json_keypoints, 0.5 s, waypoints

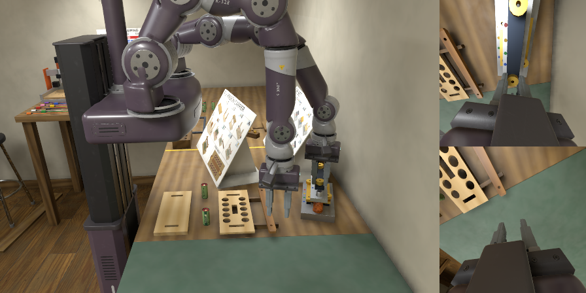R 348 -200 991, 1 0 -100, 97 -25 0, 33. L 503 -26 980, 0 0 -100, 93 -37 0, 23. Base. Camera 213 -952 1488, -1 92 -39, 100 0 -3
{"right": {"points": [347.6, -200.7, 1111.2, 322.7, -193.9, 991.1, 373.7, -207.1, 991.3]}, "left": {"points": [503.2, -25.8, 1100.2, 522.9, -34.2, 980.2, 483.1, -18.3, 980.2]}, "base": [0.0, 0.0, 0.000]}

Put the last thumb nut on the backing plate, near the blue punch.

{"right": {"points": [347.5, -200.6, 1111.1, 322.6, -193.8, 991.0, 373.6, -207.0, 991.3]}, "left": {"points": [502.5, -24.4, 1098.0, 505.0, -44.5, 978.1, 500.2, -5.0, 978.0]}, "base": [0.1, -0.1, 0.000]}
